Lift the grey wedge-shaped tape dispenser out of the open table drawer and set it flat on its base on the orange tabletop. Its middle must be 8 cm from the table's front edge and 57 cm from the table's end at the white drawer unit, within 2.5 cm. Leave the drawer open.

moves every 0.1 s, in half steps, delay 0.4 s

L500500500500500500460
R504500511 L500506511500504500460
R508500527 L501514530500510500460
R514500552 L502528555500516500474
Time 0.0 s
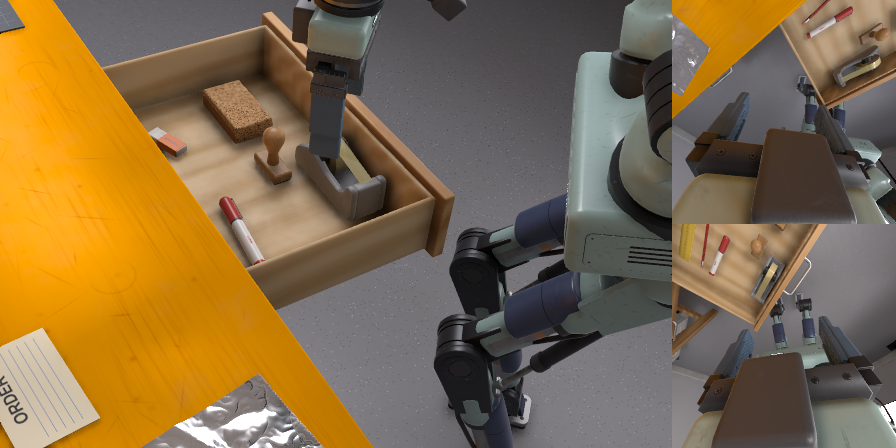C544 R528628500500600500523500597094e593562537 L513635425500600500523500597094e585560416

R521500575 L505538578500522500500
R527500595 L507550598500526500500
R531500606 L507558616500530500500
R534500613 L508564628500532500500
R536500619 L508568634500534500500
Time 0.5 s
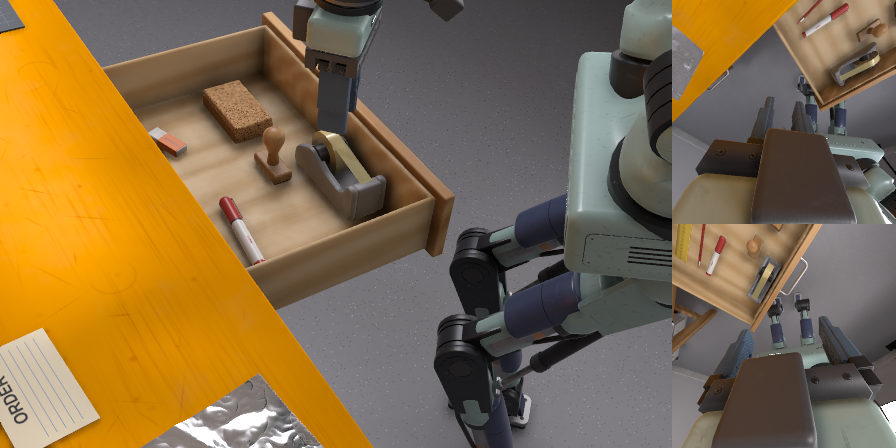C544 R530628504500600500523500597094e595561539 L513637429500600500527500596028e584560416

R534500613 L507570637500534500500
R531500602 L507572637500534500500
R526500582 L509576636502536499500
R520500563 L507580633502536499500
R512500542 L508588628503536501500
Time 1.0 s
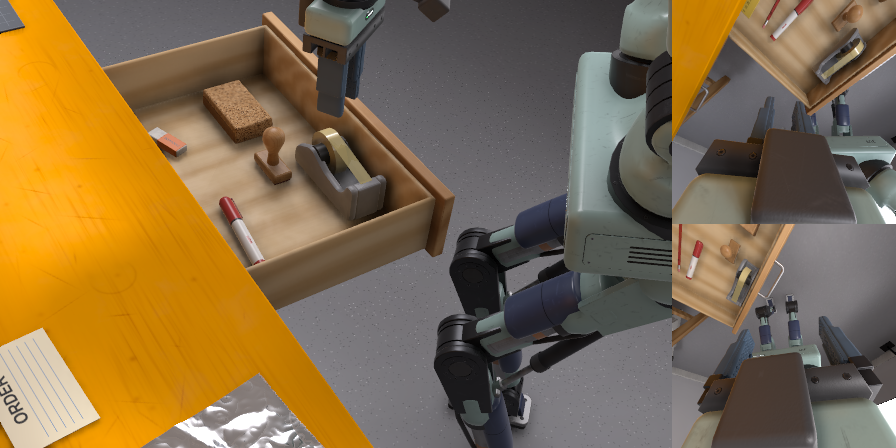C544 R535628524500600500523500597094e605560547 L514648451500600500545500589028e577562419

L506596620501536502500
L506604607501534502500
L505612595500534500500
L505612573500532500500
L503606552500530500500
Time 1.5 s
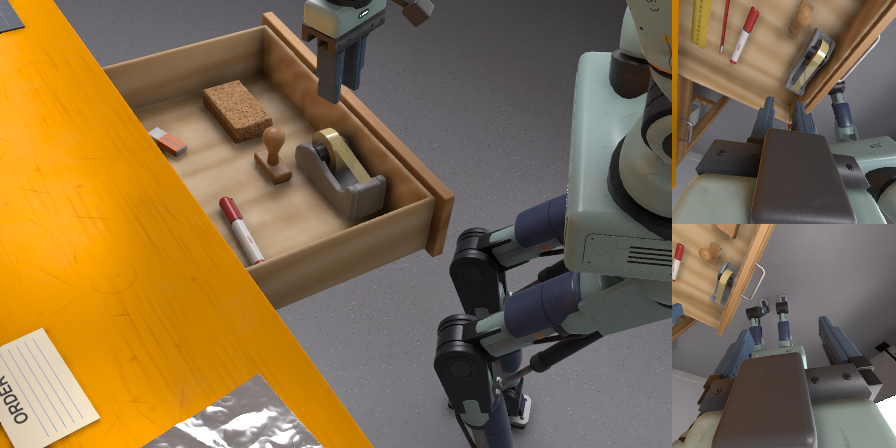C544 R540628538500600500523500597094e613559552 L515663475500600500564500577028e563567428

L502588532503528501500
L503568518503526501500
L501546508502520499500
L501526504500512500500
L500512500
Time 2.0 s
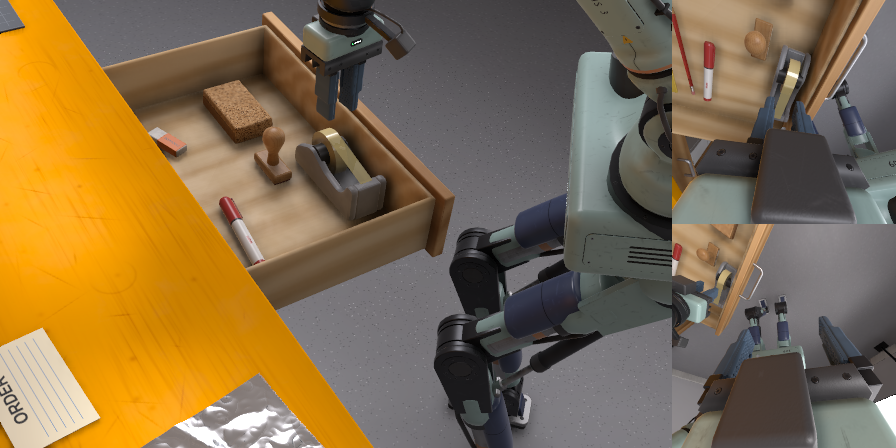C544 R540628539500600500523500597094e613559552 L516683491500600499579500561028e550577441

hold
hold
hold
L498510501
L497520503
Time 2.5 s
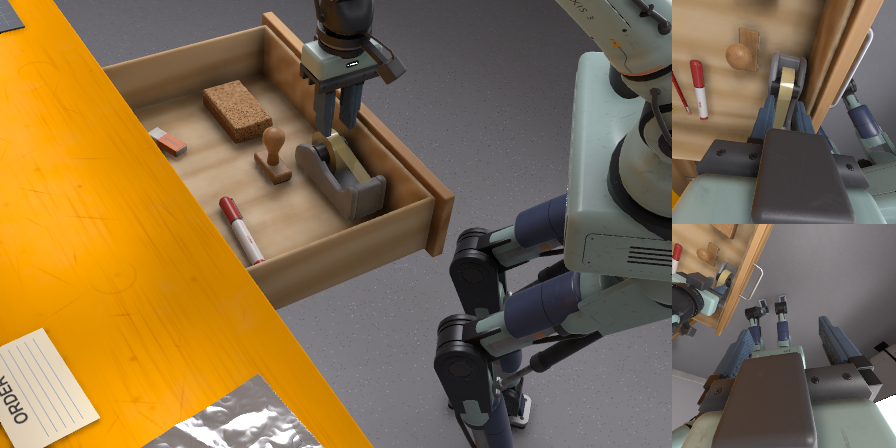C544 R540628539500600500523500597094e613559552 L516690492500600500585500553028e546582444

L497532503
L497536503
L498532501
L498526501
hold
hold
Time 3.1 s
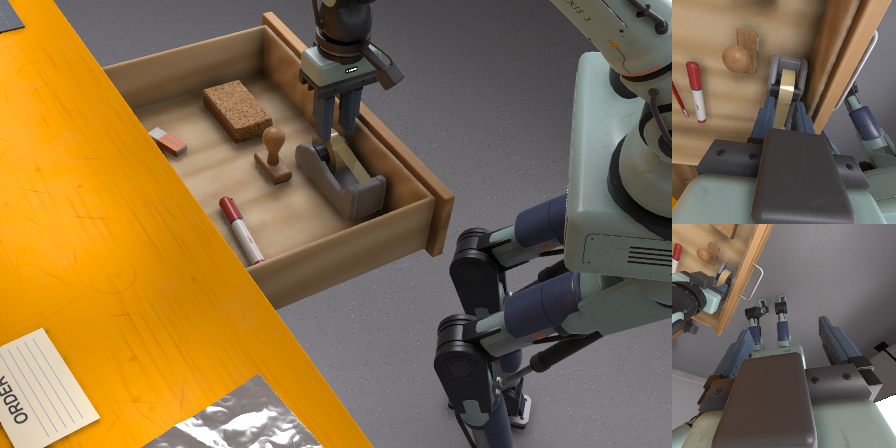C544 R540628539500600500523500597094e613559552 L516693492500600500585500553028e545584445

L500504500
L500502500500500500472
hold
hold
hold
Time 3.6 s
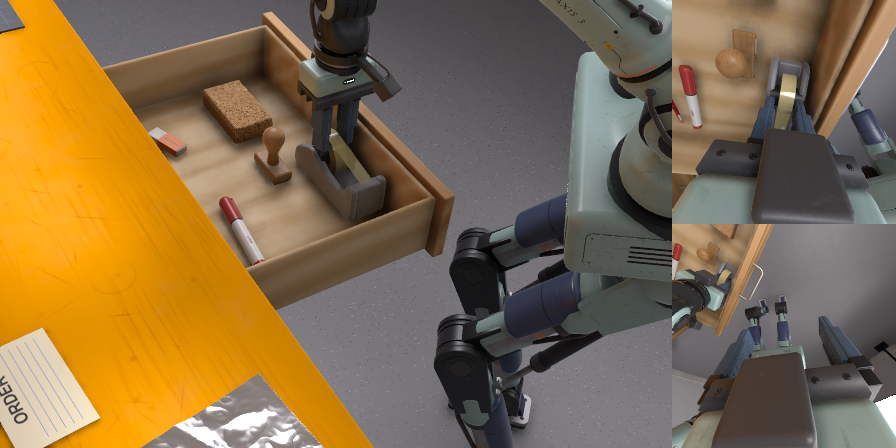C544 R540628539500600500523500597094e613559552 L516697493500600500585500553028e543586447

L499500498
L500500494
L500498485
L502498473
L504498462
L506498455
L505498453
L505498459
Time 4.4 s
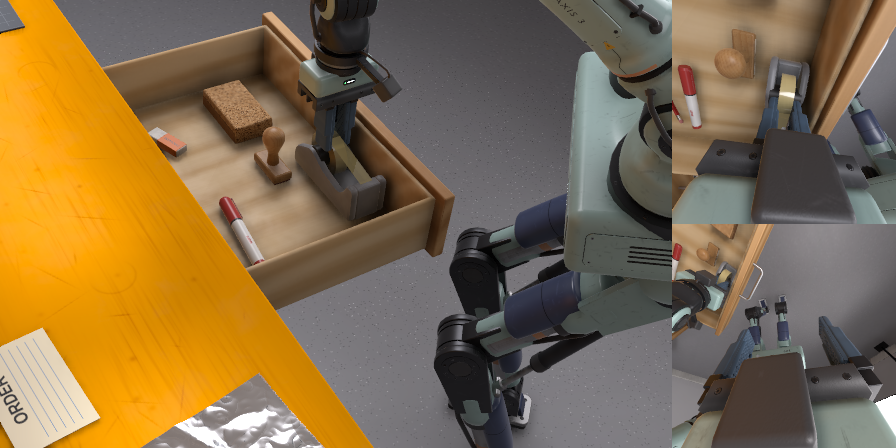C544 R540628539500600500523500597094e613559552 L516697492500600500585500553019e543586446

L504498466
hold
L502498488
hold
hold
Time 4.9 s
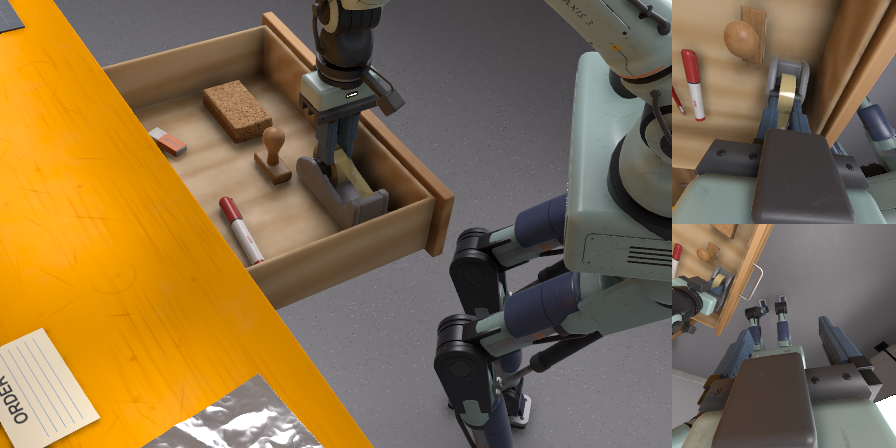C544 R540628539500600500523500597094e613559552 L517697485500600500585500553019e544584442

hold
L500500500
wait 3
L500500500500500500540
L500500500500500500540
L500500500500500500532
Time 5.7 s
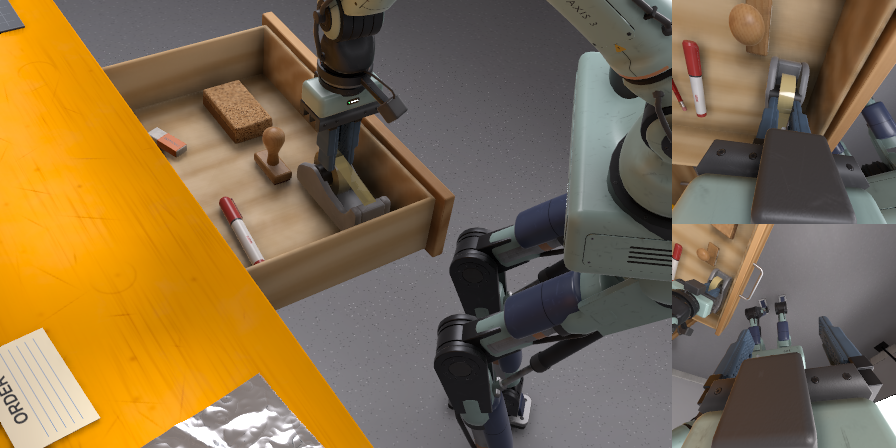C544 R540628539500600500523500597094e613559552 L517697482500600500585500553019e545583440

hold
hold
hold
L502504495
L510512483
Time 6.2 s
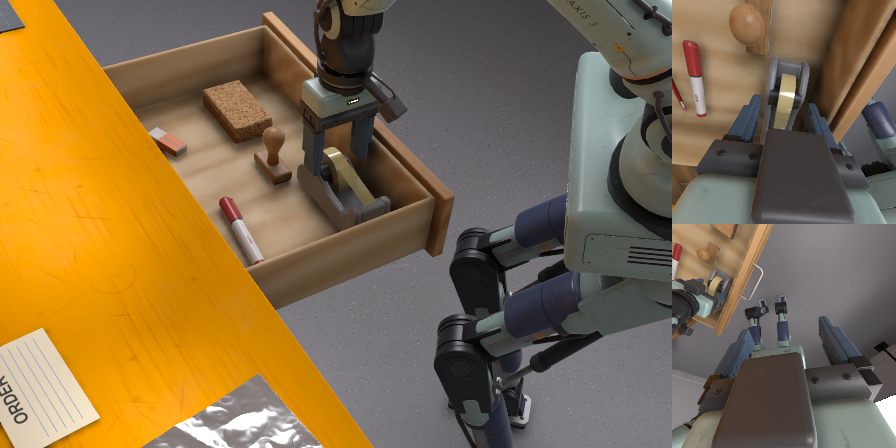C544 R540628539500600500523500597094e613559552 L517697482500600500585500553068e545583440

L515524473
L515536468
L513544473
L509542484
L505532491
hold
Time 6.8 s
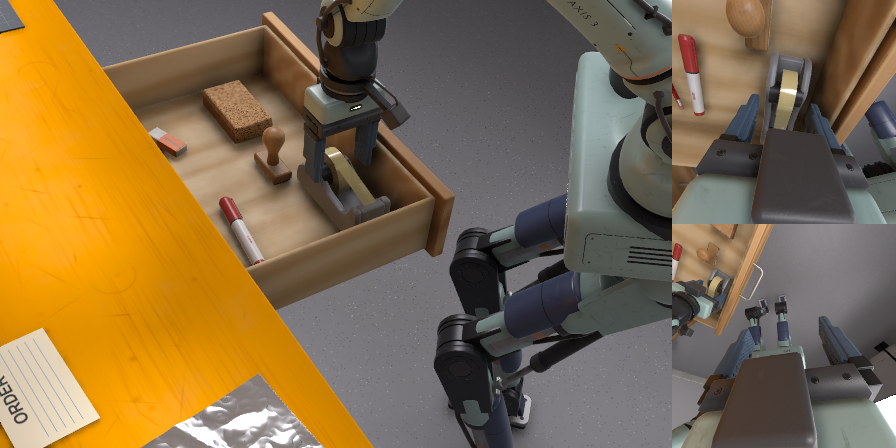C544 R540628539500600500523500597094e613559552 L518699480500600500585500553068e545583440

L500508500
hold
L500502500
hold
hold
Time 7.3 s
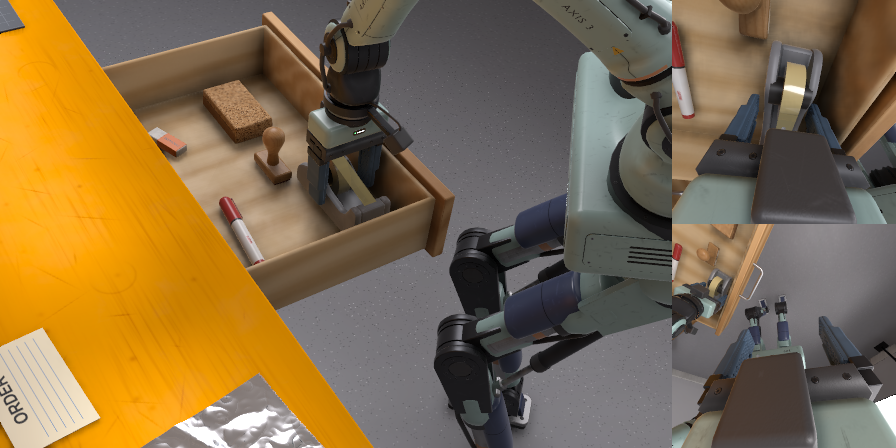C544 R540628539500600500523500597094e613559552 L520706477500600500585500553068e543586441

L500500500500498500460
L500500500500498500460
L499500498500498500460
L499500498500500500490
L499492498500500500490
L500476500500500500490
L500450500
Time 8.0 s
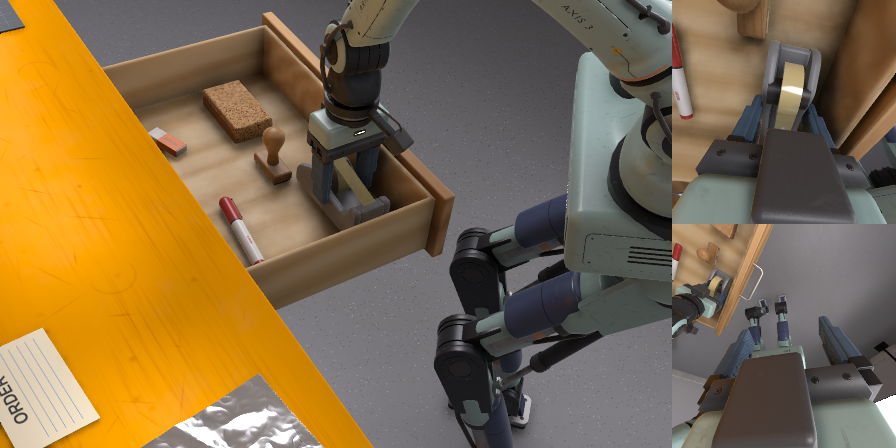C544 R540628539500600500523500597094e613559552 L520706477500600500585500553058e543586441

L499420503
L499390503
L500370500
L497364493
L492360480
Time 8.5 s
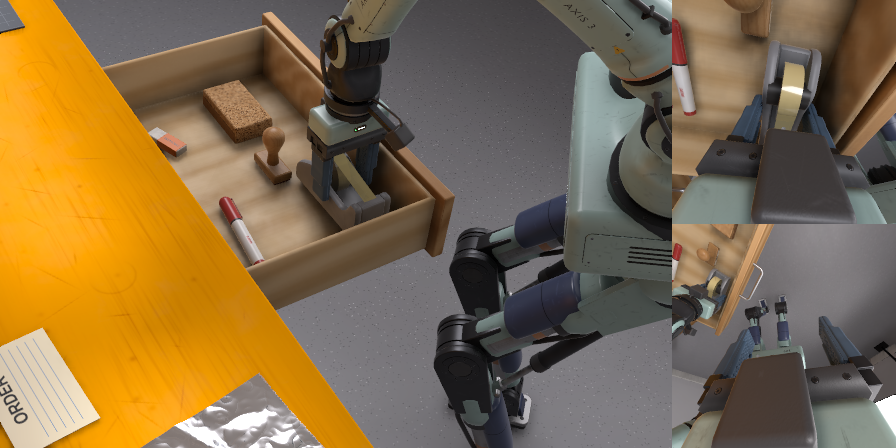C544 R540628539500600500523500597094e613559552 L520703477500600500585500553058e544585440

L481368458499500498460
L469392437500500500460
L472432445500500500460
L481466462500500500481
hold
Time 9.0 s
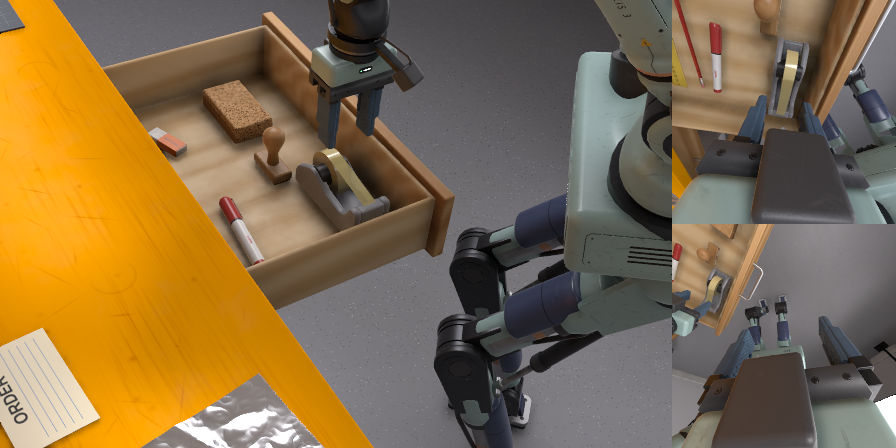C544 R540628539500600500523500597094e613559552 L519679476500600500585500553048e554573433

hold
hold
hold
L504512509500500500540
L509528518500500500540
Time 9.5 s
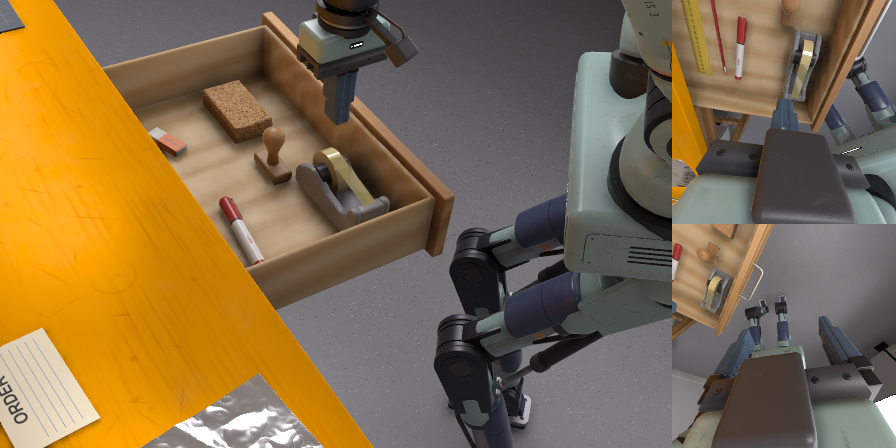C544 R540628539500600500523500597094e613559552 L515668468500600500585500553000e562568426

L516548530500500500540
L518564536500500500528
L520580539
L519590538
L514590531
L513582523500498500500
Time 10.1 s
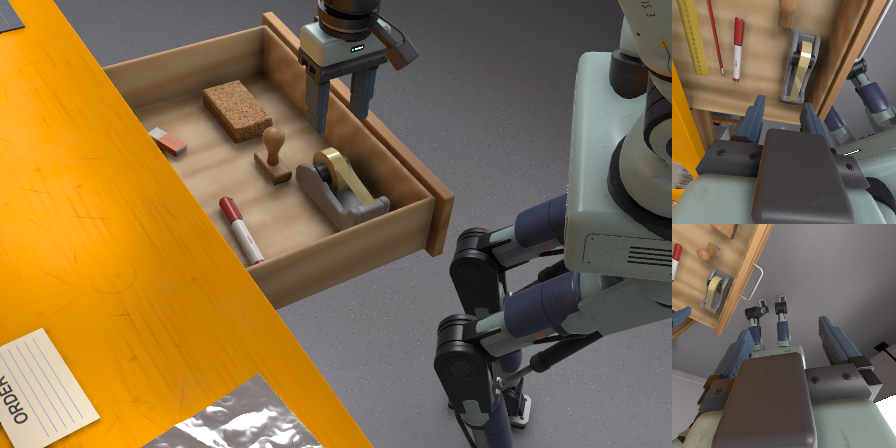C544 R540628539500600500523500597094e613559552 L516671470500600500585500553052e560569427

L508566514
L505550507
L501530504
L501516502
hold
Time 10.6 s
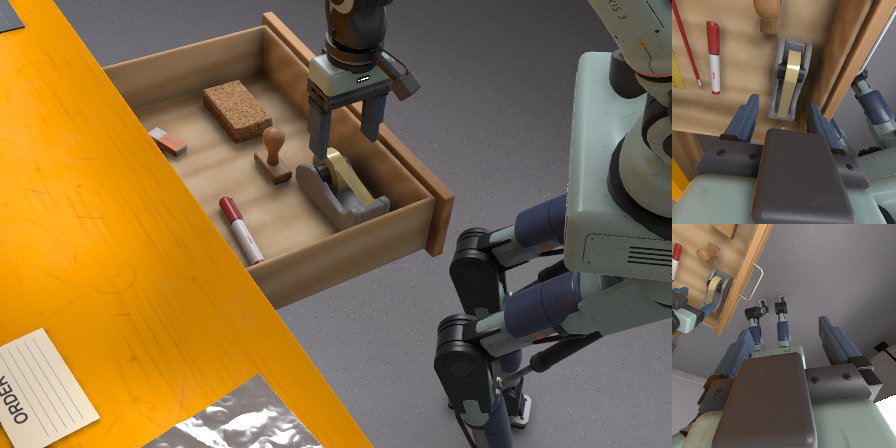C544 R540628539500600500523500597094e613559552 L519686476500600500584500554068e552575434

hold
hold
L500514500
L499526498
L499546498
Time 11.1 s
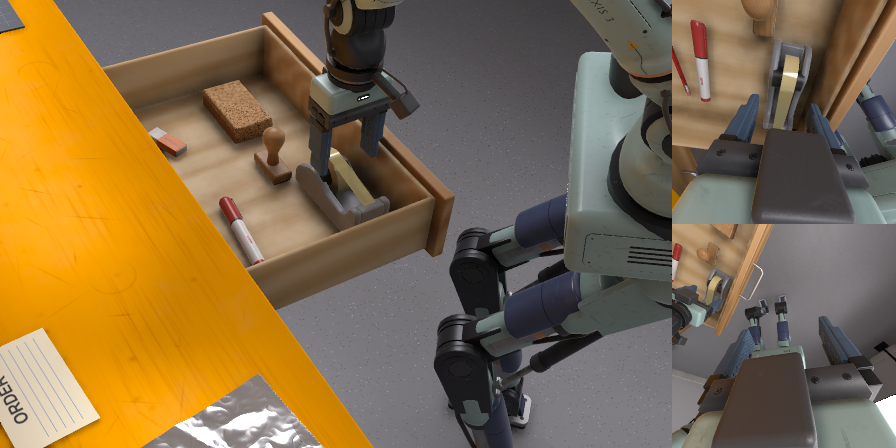C544 R540628539500600500523500597094e613559552 L519692477500600500584500554068e549578436

L498560501502502499500
L500564500
L500560500
L500548500500500500500
L500534500
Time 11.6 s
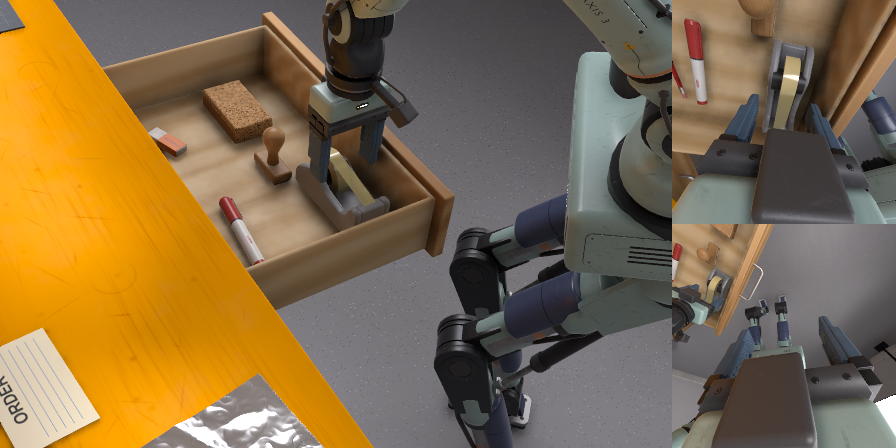C544 R540628539500600500523500597094e613559552 L519696477500600500584500554068e548580437

L500522500
hold
hold
hold
hold
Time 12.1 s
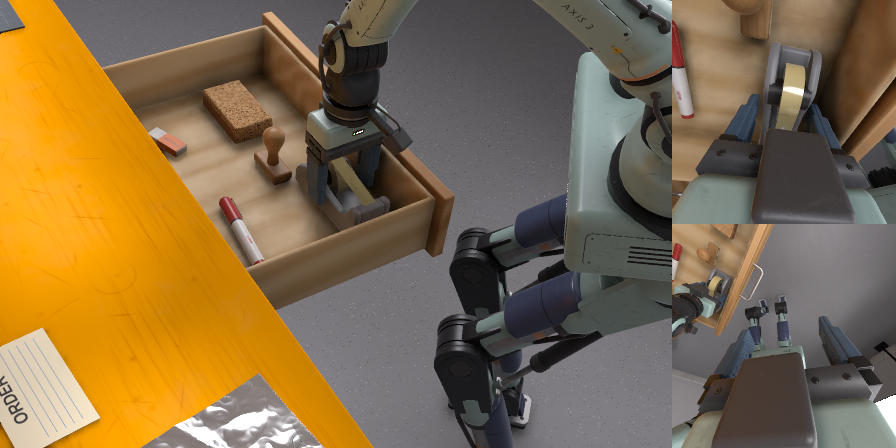C544 R540628539500600500523500597094e613559552 L519706477500600500584500554068e543586441

L500500500500500500460
L500500500500500500460
L500500500500500500460
L500500500500500500490
L500490500499500498490
L500472500499500498490
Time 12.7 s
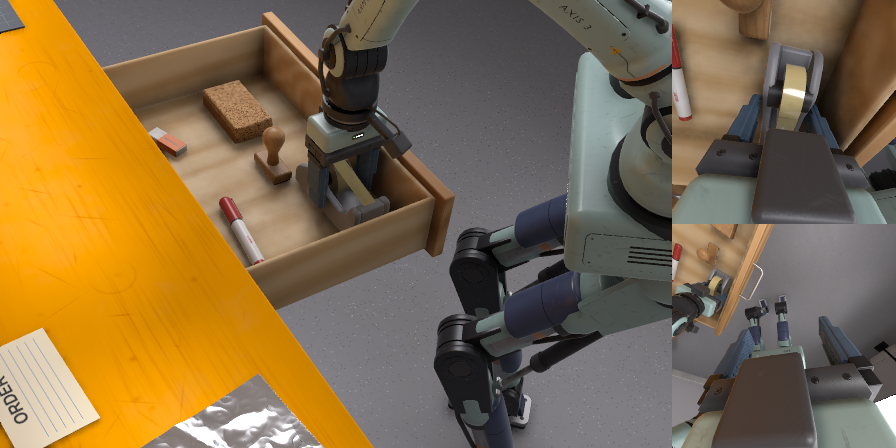C544 R540628539500600500523500597094e613559552 L519707477500600500584500554057e542586442

L500444500
L498414501
L500386500
L500364500
L495354493
L489350478
